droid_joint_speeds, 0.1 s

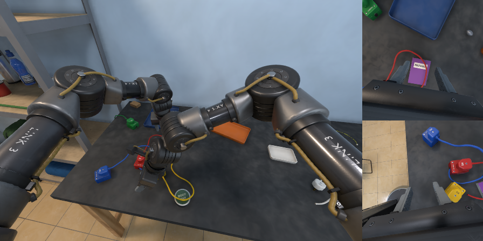R joints 100 -7 -111 105 -39 -7 -69, 395 160 921, 1 49 -87, 100 -2 0, 53. L joints 99 5 -117 65 -63 3 -22, 686 110 914, 29 3 -96, 10 -100 0, 64. Torso joints 724. Base. Camera 135 2 1430, 77 3 -64, 4 -100 0

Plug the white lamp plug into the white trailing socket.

[-0.01, -0.01, -0.01, -0.05, 0.01, 0.03, -0.03, 0.52, -0.02, -0.01, -0.02, -0.06, 0.02, 0.03, -0.04, 0.41, 0.000, -0.199, 0.004, -0.46]
